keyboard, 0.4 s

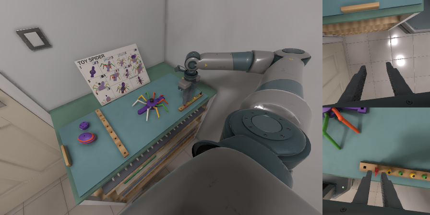R 160 520 501, 4 100 -5, 75 0 66, 23. L -570 464 48, 1 100 0, 67 0 -74, 50. Base. Head -39 49. Camera 1392, 0 76 65, 100 0 0

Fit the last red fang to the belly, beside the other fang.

R> f19 w1
